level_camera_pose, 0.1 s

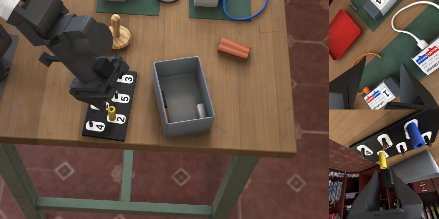R -73 978 534, 56 79 -24, 40 0 91, 30. L 7 946 1209, 48 86 -14, -77 34 -54, 75. Camera 1866, 4 88 47, 100 -5 0
R482744383556579476540500591030 L502736552548586486423534446075

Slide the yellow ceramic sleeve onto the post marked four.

R482745383557579475540500592030
